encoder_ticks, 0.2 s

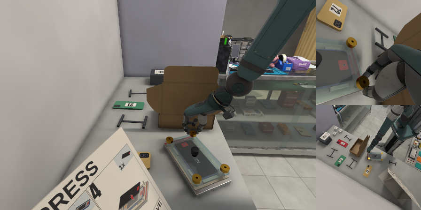R joints -17 40 121 -18 0, 546 168 50, 0 0 -100, 95 30 0, 3, tips 3 35 123, 18 61 125, 7 44 70. Torso joints 721. Base. Camera 290 636 452, 59 -64 -49, -73 -68 1
1849,2503,3422,1843,2048,3,3,35,123,18,61,125,7,44,70,721,0,0,2048

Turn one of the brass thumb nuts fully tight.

1851,2501,3423,1847,2048,14,16,26,125,15,68,126,7,44,70,722,0,0,2049
